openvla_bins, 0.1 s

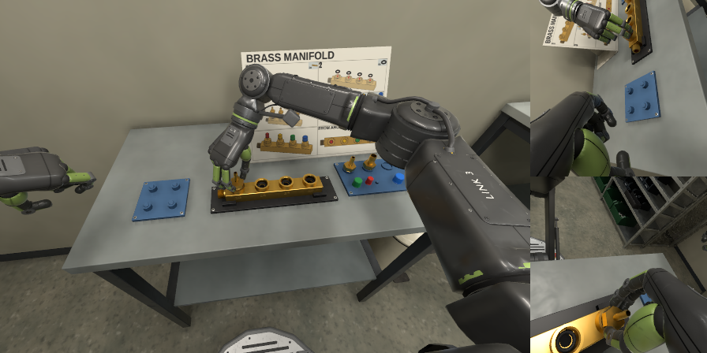R -70 10 530, 1 68 74, -66 55 -50, 25, tips 15 26 124, 24 66 125, 6 67 125, -10 40 61, -21 40 55. L -367 40 405, -23 41 88, -80 44 -41, 22, tips 17 -21 106, 17 -73 107, 6 -43 74, -10 -40 66, -21 -39 60. Base. Head -7 47. Camera 1347, 0 -68 -74

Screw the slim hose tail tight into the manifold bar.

128 128 128 128 155 156 27 128 128 128 128 128 128 128 128 128 128 128 128 128 128 128 128 128 128 128 128 128 58 128 128 128 128 128 128 128 128 128 128 128 128 128 128 128 128 128 128 128 128
